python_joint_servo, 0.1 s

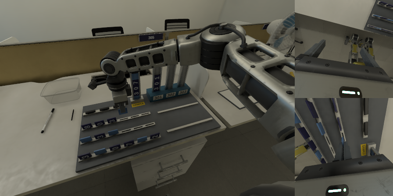R joints 97 14 -107 81 99 -76 -25, 481 -31 86, 0 0 -100, 100 0 0, 3. L joints 143 79 -106 125 120 -113 50, 280 320 303, 0 0 -100, 0 -100 0, 110. Torso joints 321. Base. Head -18 42. Camera 120 -26 461, 71 -23 -67, -31 -95 0
right.servo_j([1.684, 0.242, -1.871, 1.407, 1.724, -1.323, -0.437])
right.gripper.move(0.003)
left.servo_j([2.491, 1.382, -1.857, 2.182, 2.086, -1.970, 0.881])
left.gripper.move(0.110)
torso.move(0.321)
base.move(0.000, 0.000, 0.000)
head.move(-0.313, 0.734)

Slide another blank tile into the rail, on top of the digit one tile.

right.servo_j([1.756, 0.301, -1.839, 1.403, 1.781, -1.396, -0.507])
right.gripper.move(0.000)
left.servo_j([2.492, 1.379, -1.856, 2.179, 2.089, -1.971, 0.882])
torso.move(0.320)
